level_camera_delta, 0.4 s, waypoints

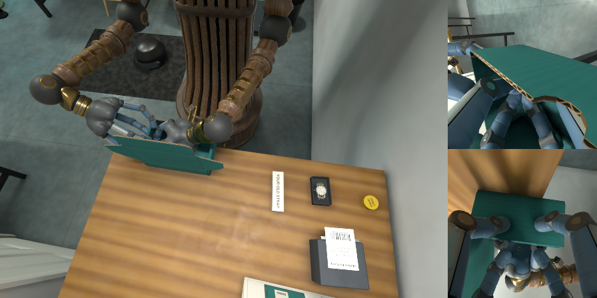R -283 653 329, 76 62 -19, 55 -45 71, 58, tips 0 -39 179, 39 0 179, 0 39 179, -39 0 179. L -257 709 319, -79 61 11, 52 56 64, 0, tips 0 10 176, 11 2 177, 2 -8 177, -8 -1 177. Base. Camera 1531, -3 92 39, 100 4 0

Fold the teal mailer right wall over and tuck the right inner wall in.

R497479498502503502475t500514500i486500500m500486500r515500500 L497505502501500500500t500480487i467499476m498532476r532501476 B500500500
